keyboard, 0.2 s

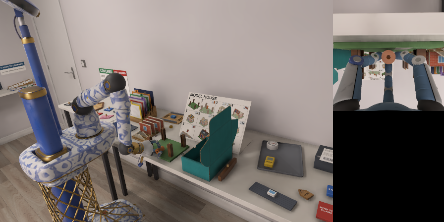R -122 708 1150, 57 50 65, -48 -44 76, 23, tips 0 -22 146, 20 11 146, -12 7 143. Base. Camera 1548, -4 38 92, 99 10 0

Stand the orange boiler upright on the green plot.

> x1 thumb 0 -9 3 index 8 8 4 middle -2 0 0
